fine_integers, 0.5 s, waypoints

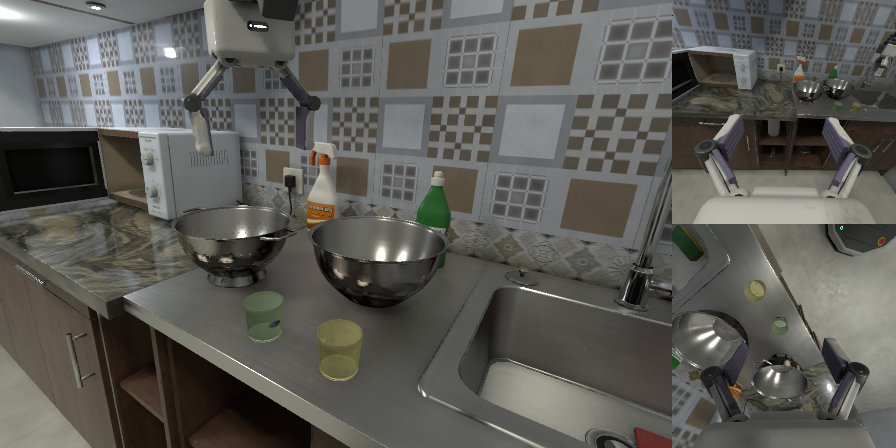R 526 -425 296, 6 -3 -100, -28 96 -5, 92. L 541 277 337, 67 -73 -7, -73 -68 4, 96. Camera 154 -430 327, 94 -20 -29, -20 -98 3
52553,-42476,29586,-4352,30536,-595,9239,54124,27672,33667,18074,-7480,16501,9600

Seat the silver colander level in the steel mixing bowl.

62425,-37397,25315,-11472,27387,-2167,6566,54071,27646,33708,18053,-7496,16517,9600
